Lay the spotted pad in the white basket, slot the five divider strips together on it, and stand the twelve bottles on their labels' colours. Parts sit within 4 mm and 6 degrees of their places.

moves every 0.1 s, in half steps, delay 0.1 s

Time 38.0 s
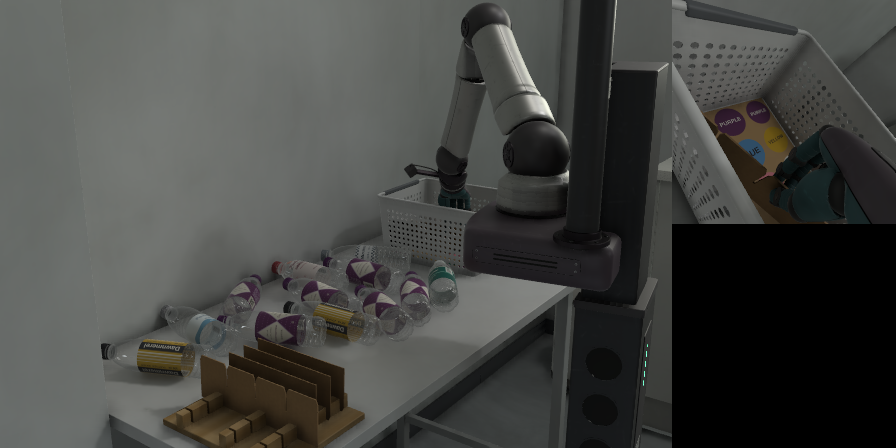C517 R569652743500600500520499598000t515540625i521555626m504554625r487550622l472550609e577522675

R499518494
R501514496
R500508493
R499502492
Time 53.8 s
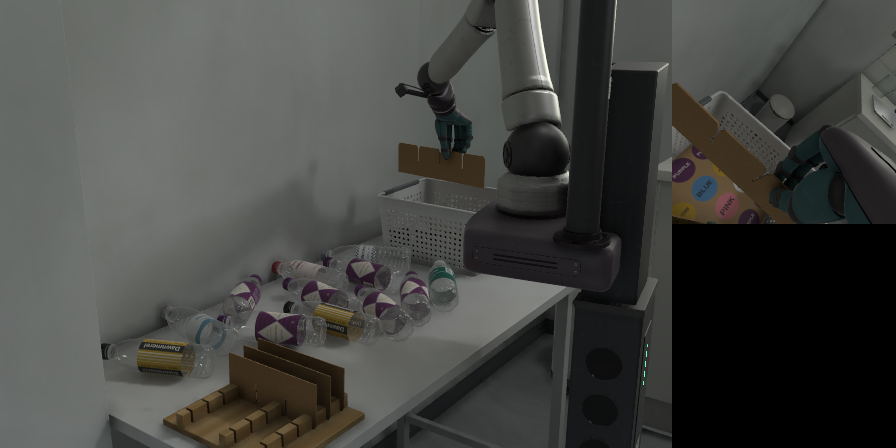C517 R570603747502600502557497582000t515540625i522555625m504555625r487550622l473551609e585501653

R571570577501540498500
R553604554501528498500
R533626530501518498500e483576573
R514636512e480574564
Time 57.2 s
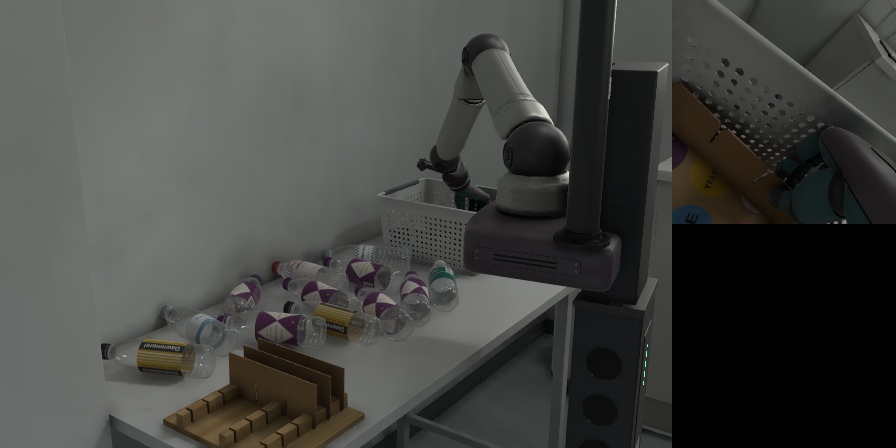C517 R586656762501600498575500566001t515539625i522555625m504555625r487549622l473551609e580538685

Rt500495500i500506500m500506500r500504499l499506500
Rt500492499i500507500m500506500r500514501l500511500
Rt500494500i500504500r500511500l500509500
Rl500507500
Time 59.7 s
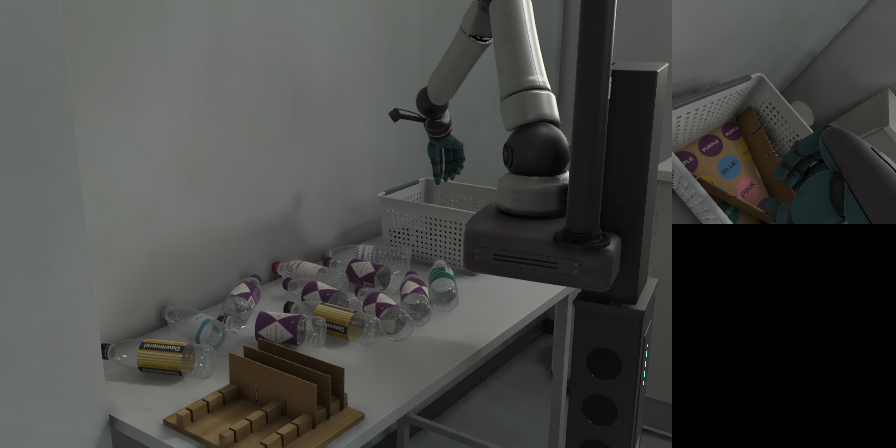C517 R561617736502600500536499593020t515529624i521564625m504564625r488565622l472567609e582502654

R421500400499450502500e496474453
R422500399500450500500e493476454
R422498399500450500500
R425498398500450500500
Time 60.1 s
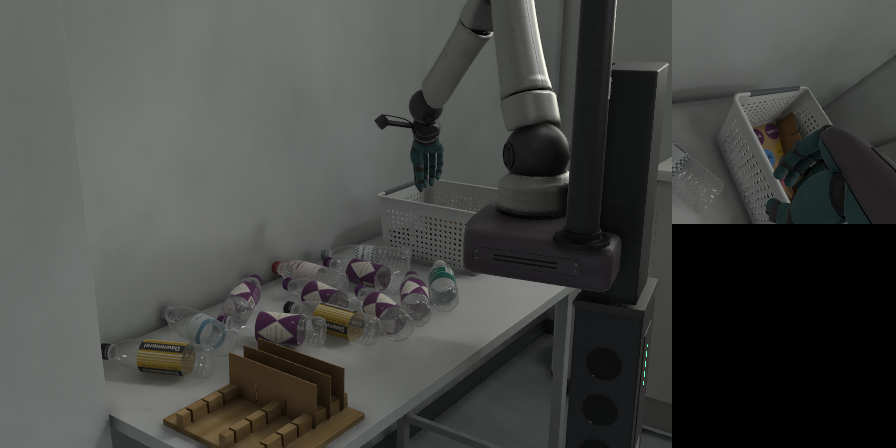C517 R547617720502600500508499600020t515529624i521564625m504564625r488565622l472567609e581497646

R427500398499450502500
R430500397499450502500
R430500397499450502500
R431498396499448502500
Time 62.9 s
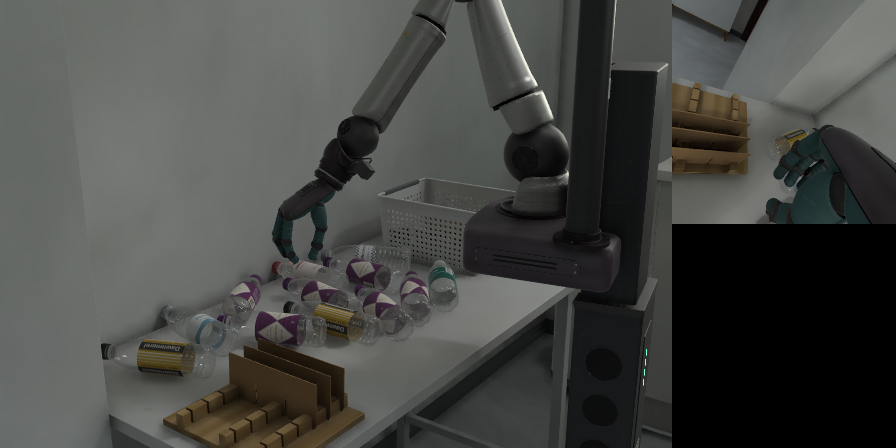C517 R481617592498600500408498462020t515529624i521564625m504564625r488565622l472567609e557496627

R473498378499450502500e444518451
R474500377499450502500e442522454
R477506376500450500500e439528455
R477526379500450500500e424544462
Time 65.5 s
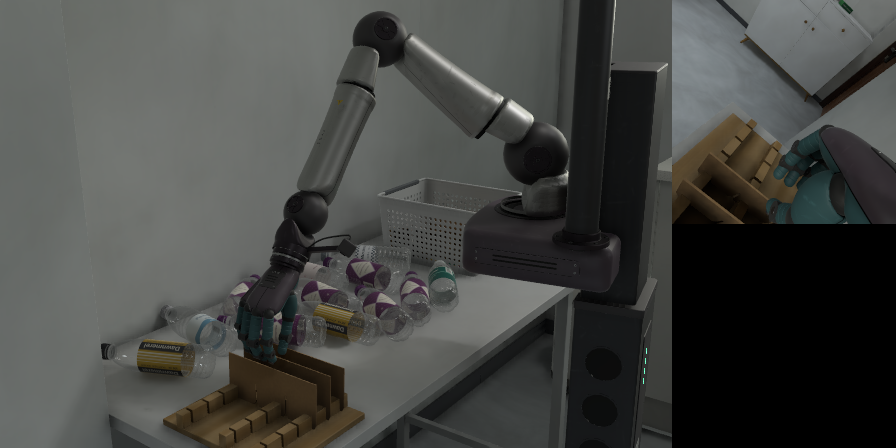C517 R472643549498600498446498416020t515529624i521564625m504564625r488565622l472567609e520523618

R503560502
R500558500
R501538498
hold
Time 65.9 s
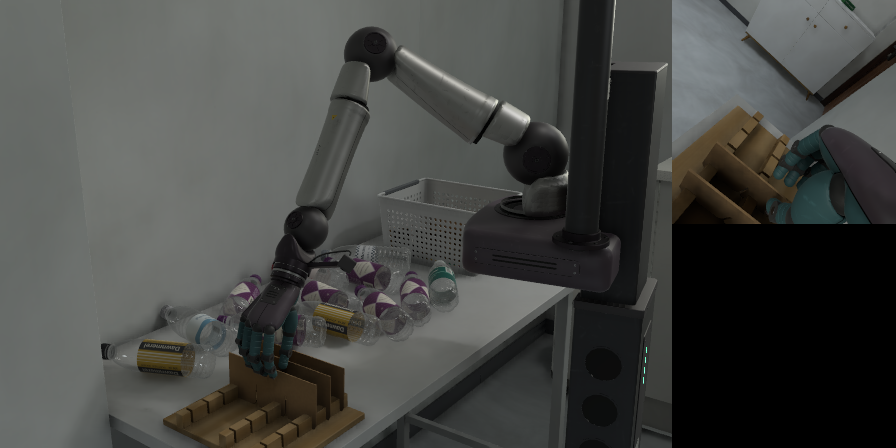C517 R472651549499600498446498416020t515529624i521564625m504564625r488565622l472567609e515531622

R503504500
Rt500506500i500495500m500495500r500495500l500496500
hold
Ri500495500m500495500r500495500l500496500
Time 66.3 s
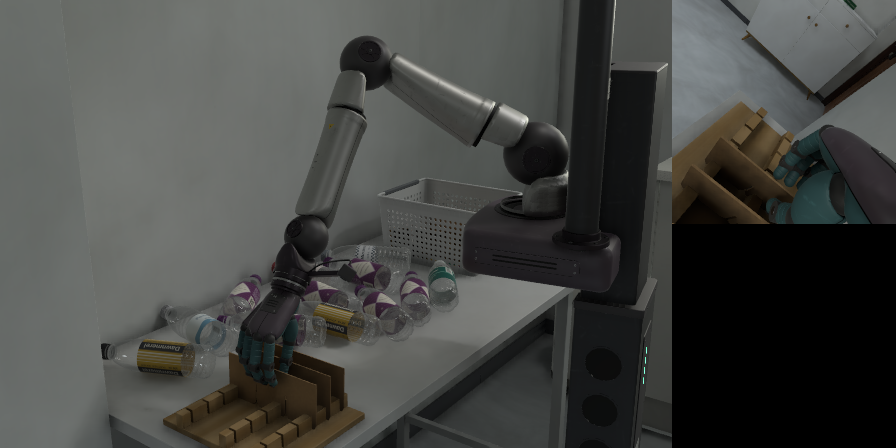C517 R472654549498600498446498416018t515530624i521563625m504563625r488564622l472566609e514534623

Rt500505500i500495500m500495500r500495500l500496500
Rt500505500i500495500m500495500r500495500l500496500
Rt500505500i500494500m500495500r500495500l500496500
Rt500505500i500494500m500495500r500495500l500496500
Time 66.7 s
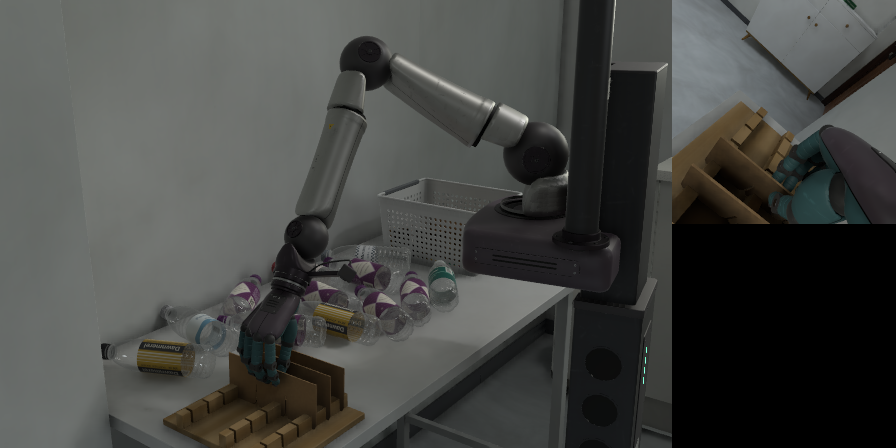C517 R471654549498600498446498416004t515537625i521556626m504556626r488557622l472561609e514534623

Rt500503500i500497500m500499500r500493500l500494500
Rt501505498i500497498m500500499l500493500
Rt501506497m500500499
R502496501t501509497i500495498m500497499l501495500
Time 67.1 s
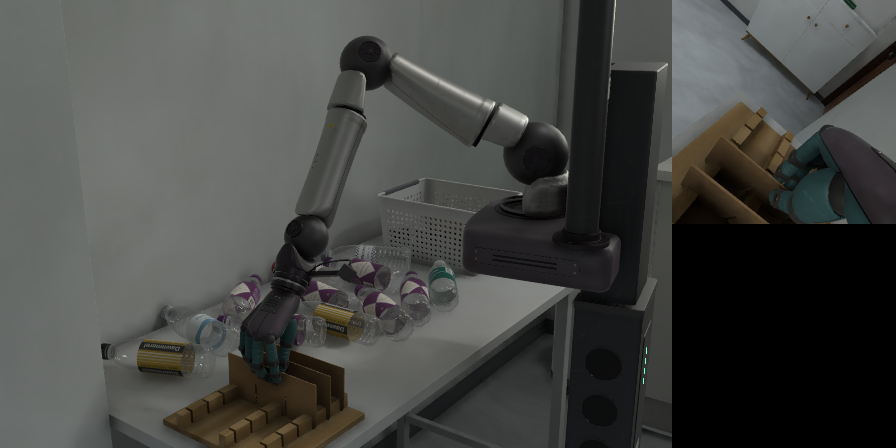C517 R471654549498600498445498416000t515539625i521554626m504553625r488551622l472554609e514534623

R502476501t500508498
R502454501r500498499
R503430500
R504414501
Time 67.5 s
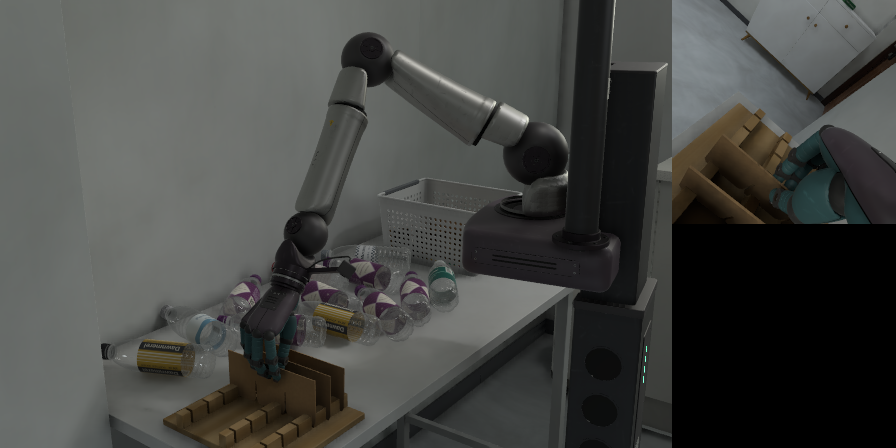C517 R471651549498600498445498416000t515540625i522554626m504552625r488550622l473549609e515531622

R504396501
R503384500
R503388500e580410446
R502406501
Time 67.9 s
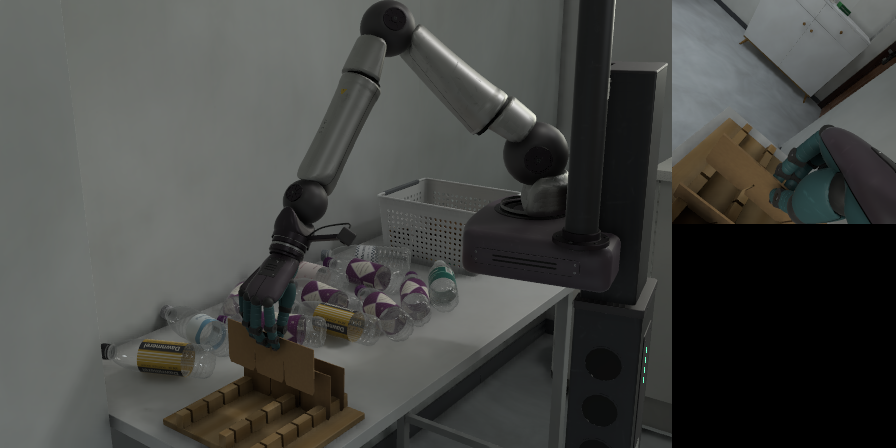C517 R471636549498600498445497416000t515540625i522554626m504552625r487550622l473549609e525516614

R503440502
hold
R503490500
hold
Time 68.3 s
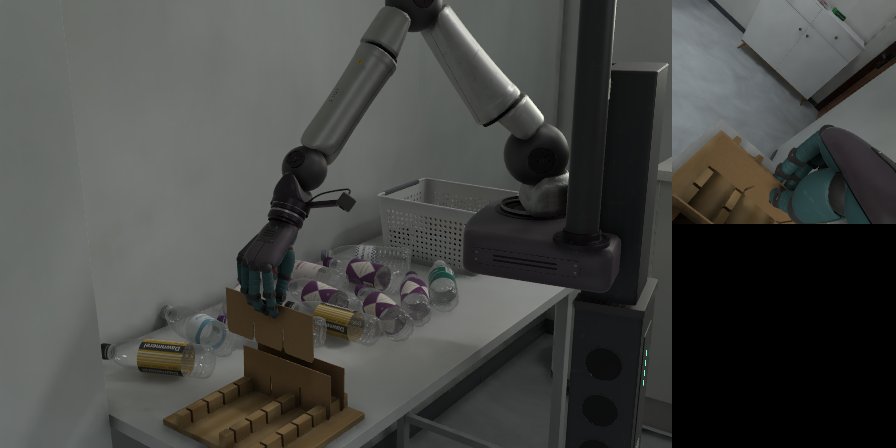C517 R472623549498600498446497416000t515540625i522554626m504552625r487550622l473549609e534507609

hold
hold
R504468505t500511496i499492497m500497499
R504438512500502500500t500513495i499491497
R508410537500506500500
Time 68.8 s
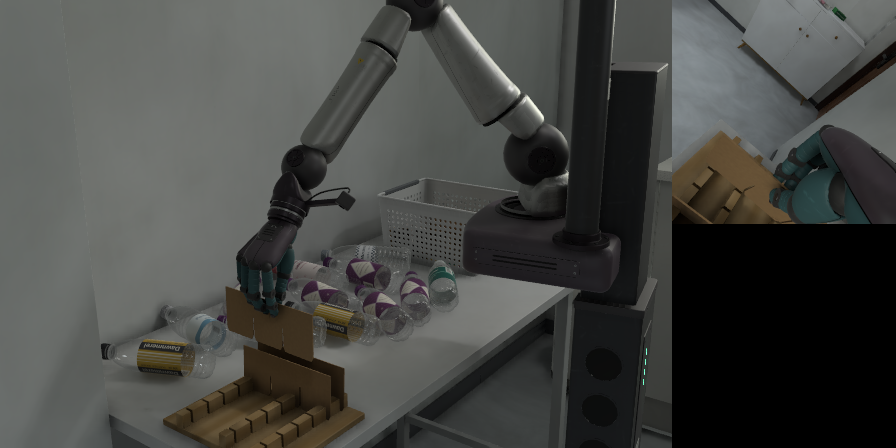C517 R471623549499600498445498416000t515540625i522554626m504552625r487550622l473549609e534507609

R515404566500512500500r500498499
R519424601500518500500m500497498e585450525
R522452625500524500500e574462537
R526478638500526500500e561472542
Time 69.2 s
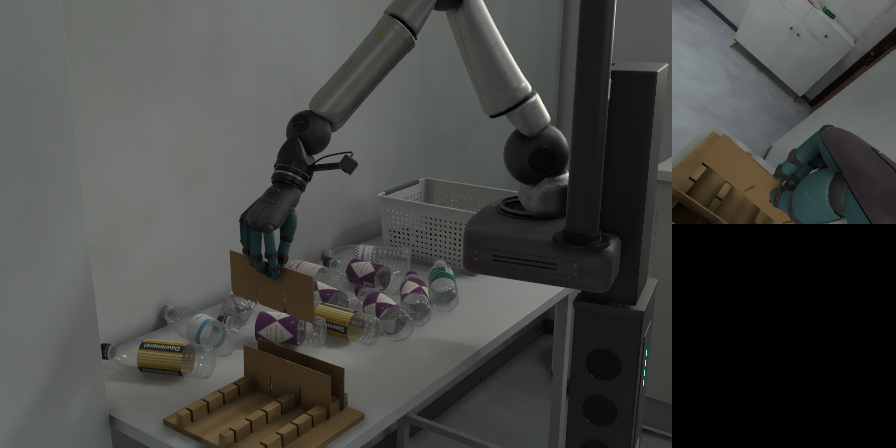C517 R473608558498600498441497419000t515540624i522553626m504552625r487550622l473549609e548498608

R528492642500528500500e554478538
R531496644501528498500e552482534
R534498643501528498500e549486527
R537500643501528498500
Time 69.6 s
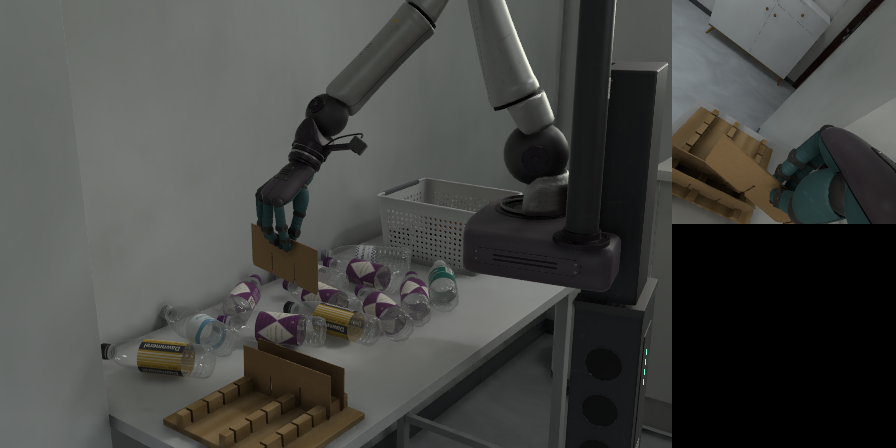C517 R477605581498600498429497430000t515540624i522553626m504552625r487549622l473549609e558493615

R541500641500528500500
R543500640500528500500
R546498640500528500500
R551498640501528498500
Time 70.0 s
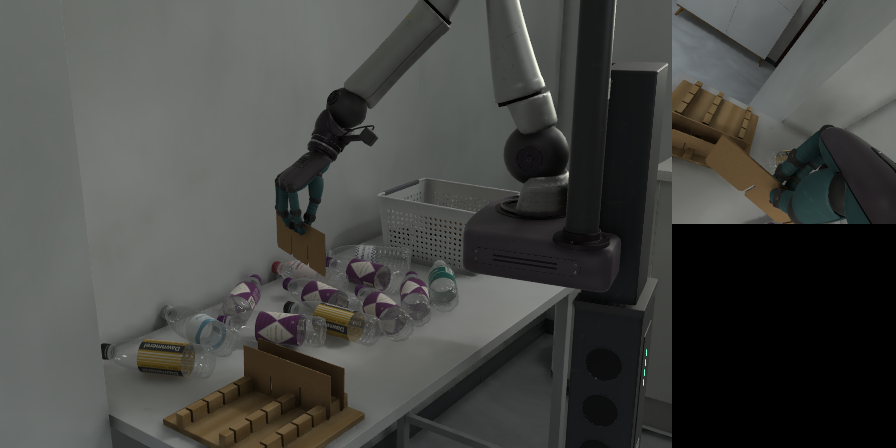C517 R483606604498600498419497442000t515540624i522553626m504552625r487549622l473549609e566492619

R553498637501528498500
R557500635501528498500
R560500635500528500500
R562500634500528500500
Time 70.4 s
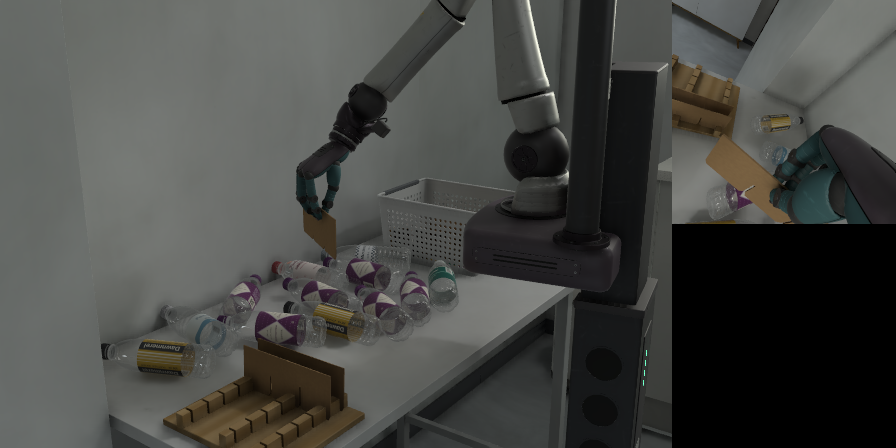C517 R491605627498600499410498456000t515540624i522553626m504552625r487549622l473549609e571490620

R565498634500530500500
R567498630501530498500e517500521
R571498628501530498500
R575500626501528498500
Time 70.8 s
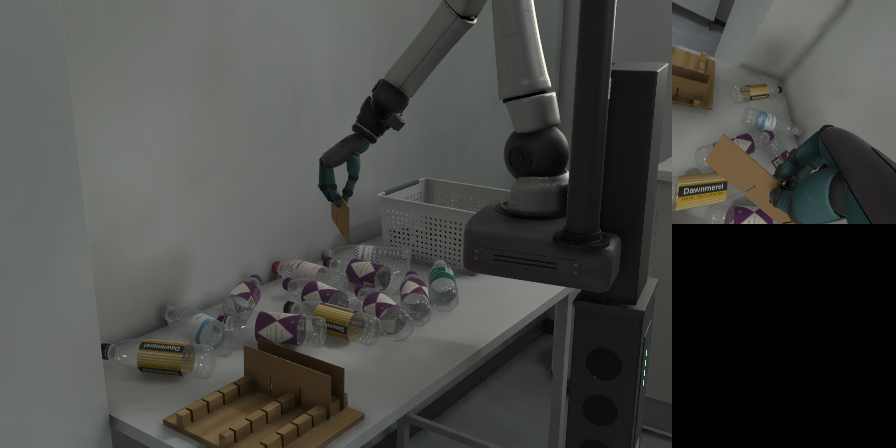C517 R501605650498600499404498472000t515540624i522553626m504552625r487549622l473549609e573490623

R578500626501528498500
R582500623500528500500
R583500622502530501500
R588500618500530500500
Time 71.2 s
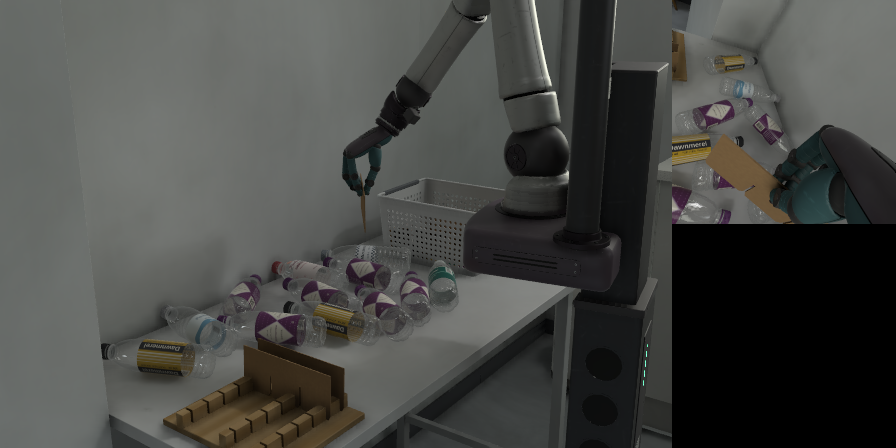C517 R513605671499600499401498488000t515540624i522553626m504552625r487549622l473549609e575491627

R589500616501530498500
R593498614501528498500
R596498611501528498500e511514544
R598498611501528498500e514516546
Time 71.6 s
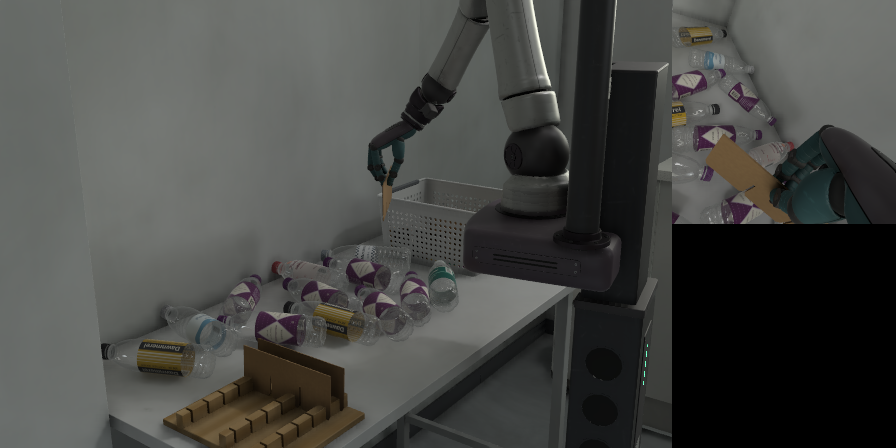C517 R528606690498600500400499505000t515540624i522553626m504552625r487549622l473549609e575493633

R601500607500528500500
R603500604500528500500
R604500602500528500500
R606500599501528498500
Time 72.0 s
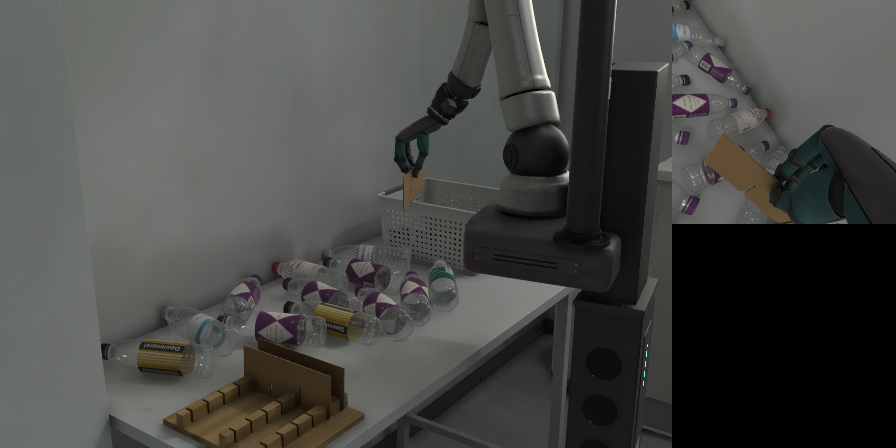C517 R544606709499600500402499521000t515540624i522553626m504552625r487549622l473549609e578496641

R608500597501528498500
R610500594500528500500
R611502592500528500500t499513496i499491497e529532557
R608516586500526500500
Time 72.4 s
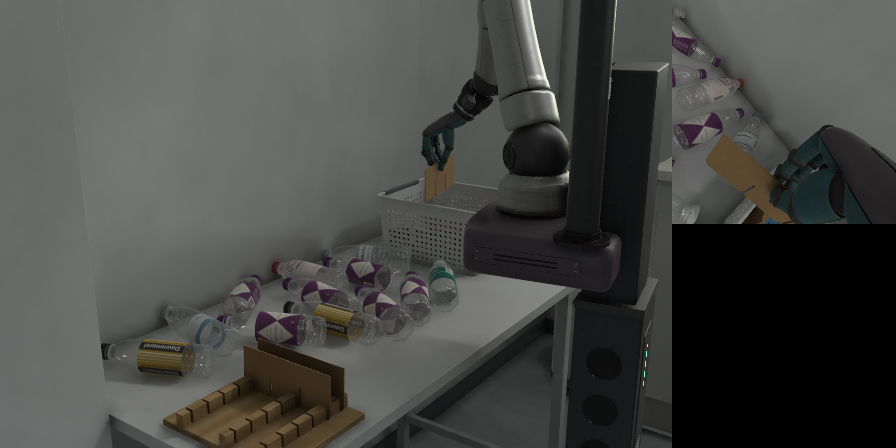C517 R562606725499600500407499536000t515540624i522553626m504552625r487549622l473549609e580500650

R600532577501524498500
R578554560501518498500
R555570543503514500500
R532582525
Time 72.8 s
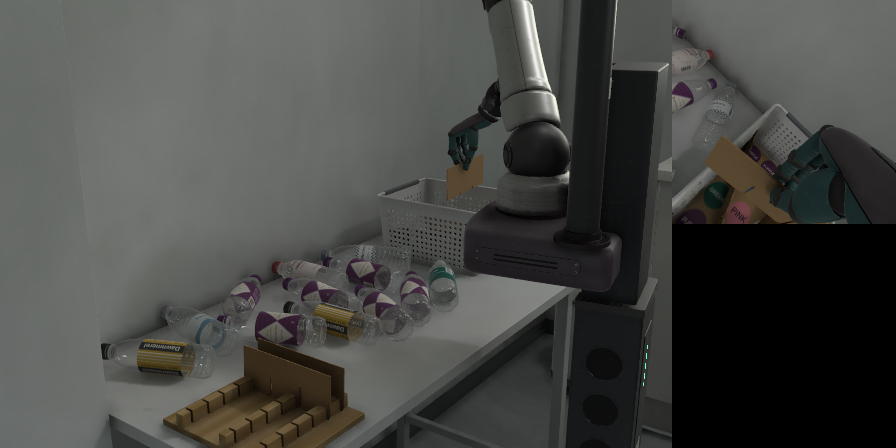C517 R578610739499600500413500549000t515540625i522553626m504552625r487549622l473549609e584507661

R518588513
R508586503500502500500
R503578500e516538536
R501552498
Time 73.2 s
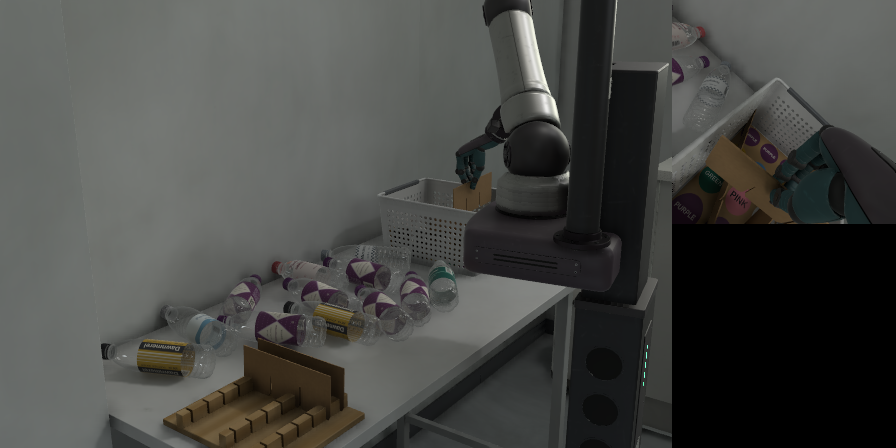C517 R583624743499600500414499552000t515540625i522553626m504552625r487549622l473549609e587515669

R500526497
hold
R501500496
hold
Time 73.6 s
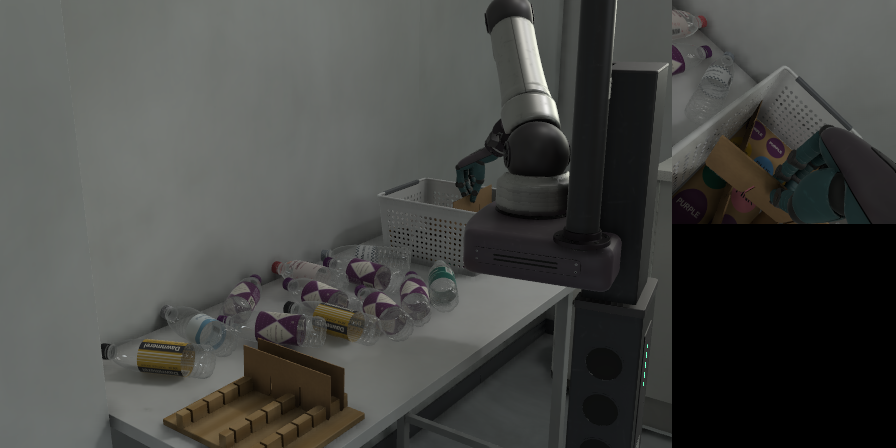C517 R583631743499600500415499552000t515540625i522553626m504552625r487549622l473549609e588518672

hold
hold
hold
R499498494
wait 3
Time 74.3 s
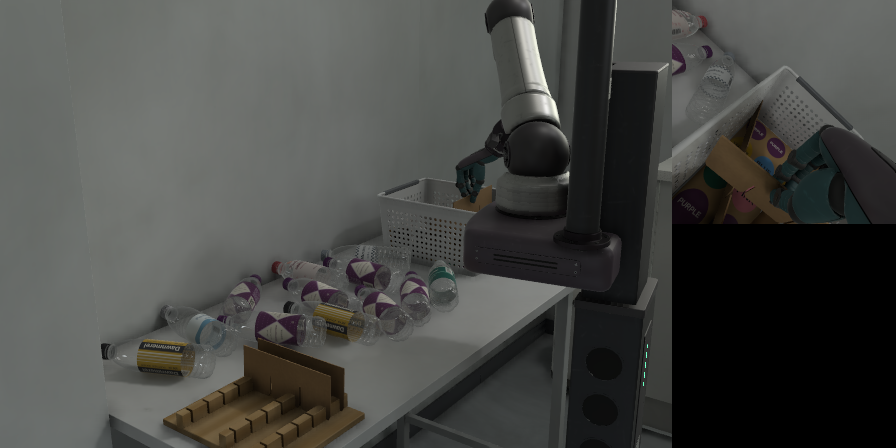C517 R583631742499600500415499552000t515540625i522553626m504552625r487549622l473549609e589518672

R500498497
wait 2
R509502491
R515508486500502503500
R523512482499502504500
R524514480
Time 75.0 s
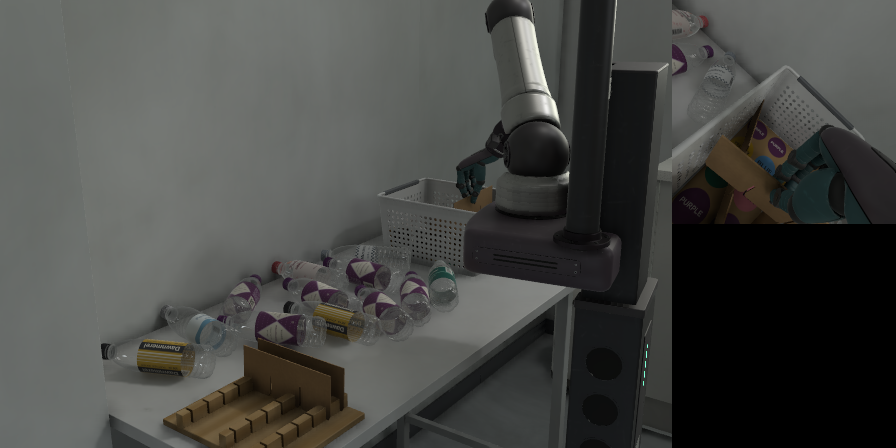C517 R583632741499600500415499552000t515540625i522553626m504552625r487549622l473549609e589518672

R519514484498502503500
R514516488
R507518493
R503518495
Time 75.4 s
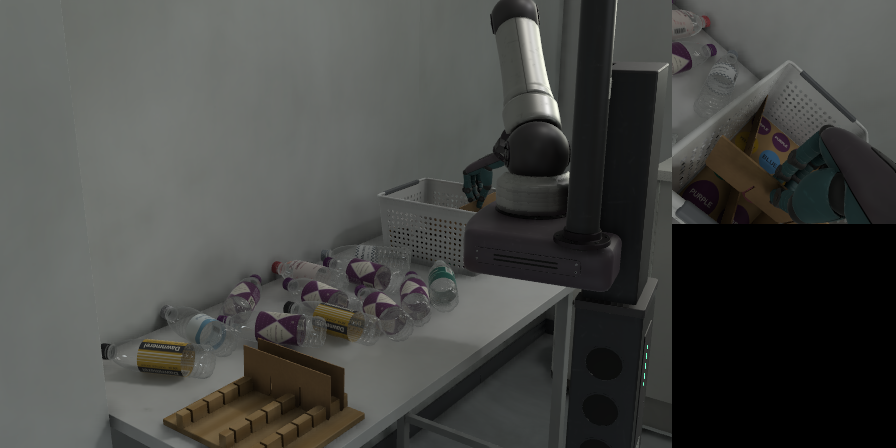C517 R587634739497600499416498553000t515540625i522553626m504552625r487549622l473549609e592518673

R501512498
hold
hold
hold
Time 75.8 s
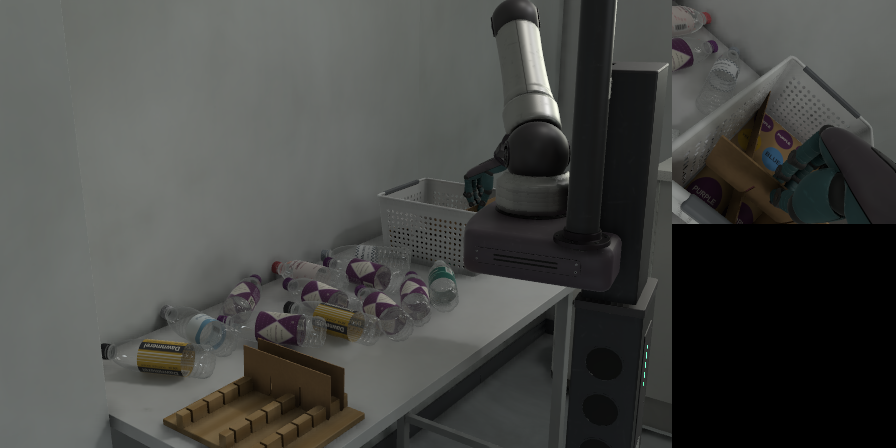C517 R587637739497600499416498554000t515540625i522553626m504552625r487549622l473549609e592520674

R494500501
R489500505
R487500508
R486500510
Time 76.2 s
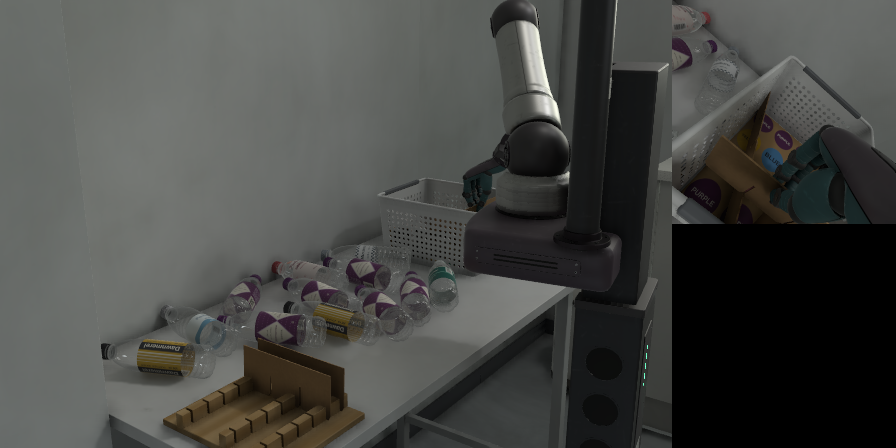C517 R586637739497600499416498554000t515540625i522553626m504552625r487549622l473549609e592520674

R486502510
R487506508
R488514506
R492520504
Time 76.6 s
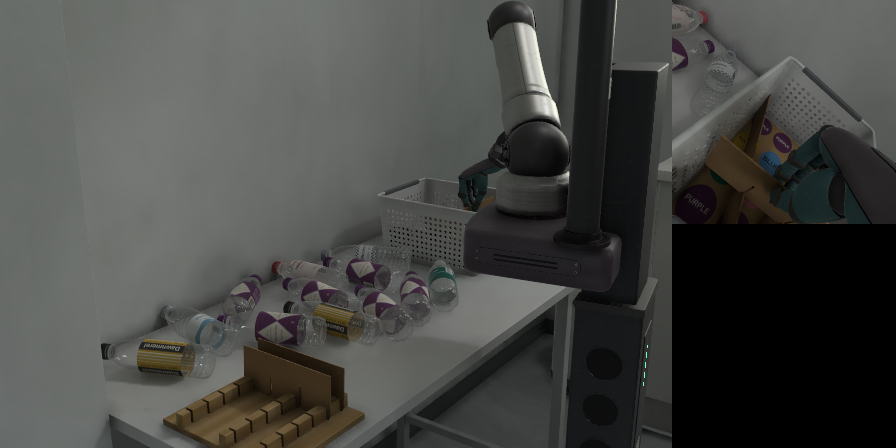C517 R584638741497600499416498553000t515540625i522553626m504552625r487549622l473549609e590521675

R494526501
R498528499
R498530499
R497532500
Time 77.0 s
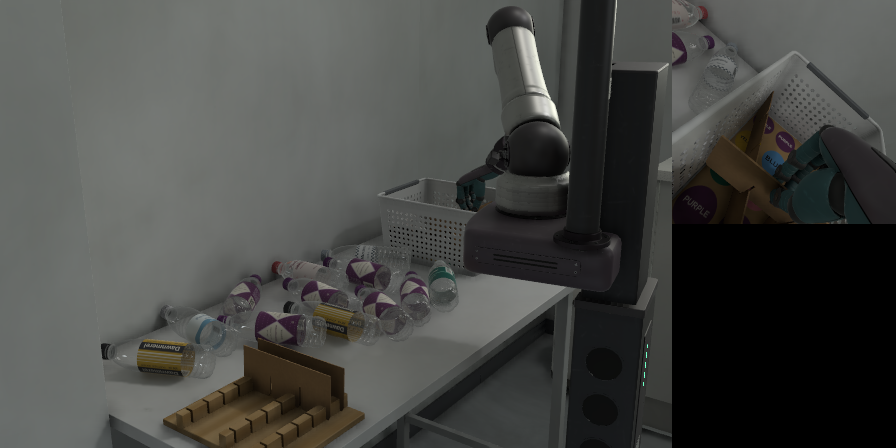C517 R583642742496600499416498554000t515540625i522553626m504551625r487549622l473549609e590524677

R499540502
R499544502e513530519
R500540500
R500538497
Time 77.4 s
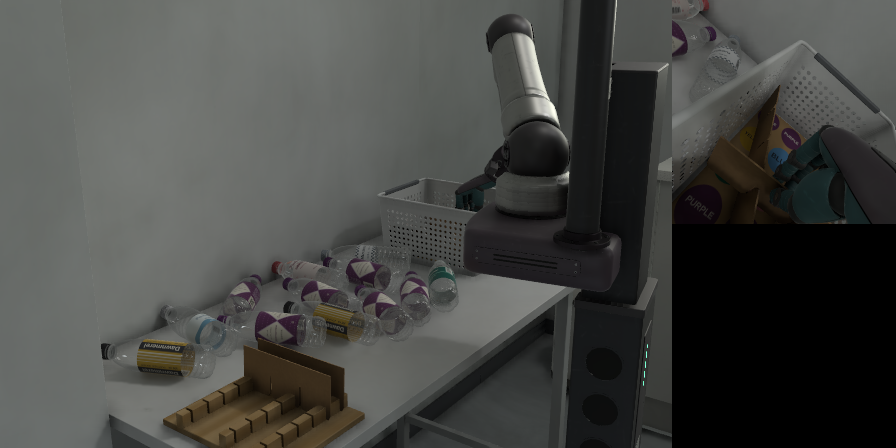C517 R582649743497600499416498554000t515540625i522553626m504551625r487549622l473549609e591528680

R500534497
R501534496
R500526497
hold
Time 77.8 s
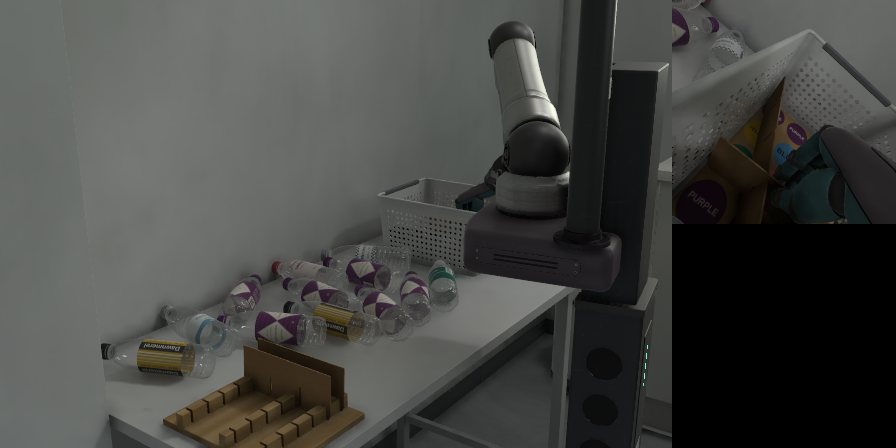C517 R582654743497600499416498554000t515540625i522553626m504551625r487549622l473549609e593532682

hold
hold
Rt500511496i499493497m500498499r501499500
Rt500504499i500498499m500499500r500499500
Rt500499500i500501500m500501500r500501500l500501500
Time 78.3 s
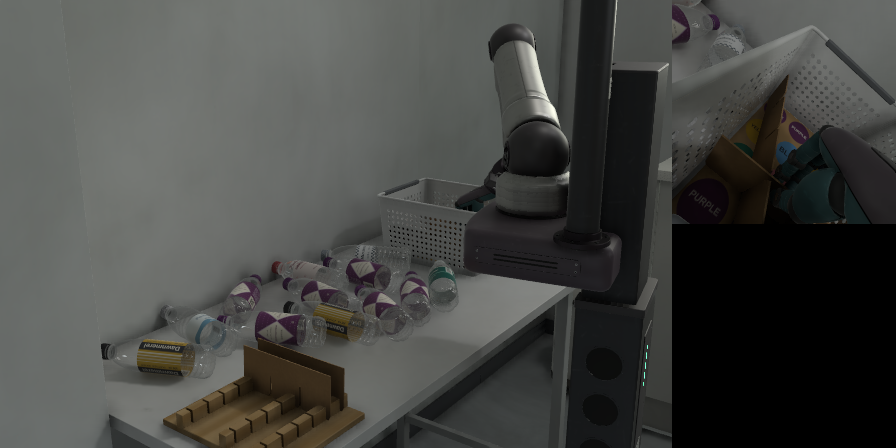C517 R582656742497600499416498554000t515540625i522553626m504552625r487550622l473549609e593533683

Rt500497500i500503500m500503500r500504500l500504500
Rt500495500i500505500m500505500r500506500l499505500
R501498498t500491499i500511499m500510500r500510499l499514501
Rt500493499i500508499m500508500l500511500
